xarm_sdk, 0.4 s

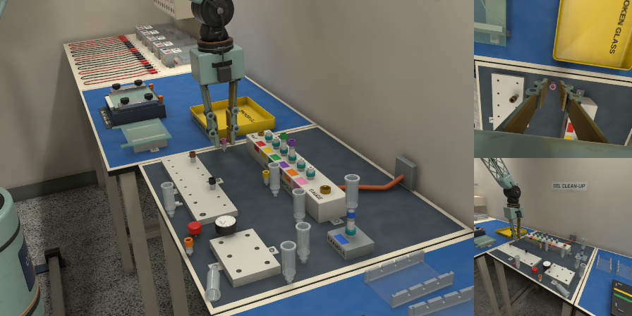R 690 29 44, 0 0 -100, 100 1 0, 30. Base. Camera 307 -1204 600, 29 85 -44, 93 -35 -7
arm.set_servo_cartesian([690.0, 28.8, 44.2, -179.9, -0.1, 90.3])
arm.set_gripper_position(147)
base.move(0.0, 0.0, 0.0)

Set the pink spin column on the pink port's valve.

arm.set_servo_cartesian([689.7, 28.9, 44.2, -180.3, 0.0, 90.3])
arm.set_gripper_position(60)
base.move(0.0, -0.1, 0.0)
